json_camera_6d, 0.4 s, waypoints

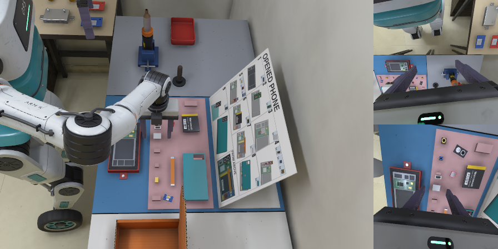R -99 31 1095, -8 54 84, 100 2 8, 70. L -298 -322 1010, -7 54 84, -17 -83 52, 128. Base. Camera 981, 7 -54 -84
{"right": {"position": [-0.099, 0.031, 1.095], "rotation": [-0.031, -0.841, 0.540, 0.997, 0.015, 0.080], "gripper": 0.070}, "left": {"position": [-0.298, -0.322, 1.010], "rotation": [-0.982, 0.112, -0.150, -0.175, -0.835, 0.522], "gripper": 0.128}, "base": [0.000, 0.000, 0.000]}

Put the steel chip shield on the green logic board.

{"right": {"position": [-0.098, 0.030, 1.095], "rotation": [-0.041, -0.841, 0.539, 0.997, 0.001, 0.076], "gripper": 0.070}, "left": {"position": [-0.298, -0.322, 1.011], "rotation": [-0.982, 0.112, -0.150, -0.175, -0.835, 0.522], "gripper": 0.128}, "base": [-0.001, 0.000, 0.000]}
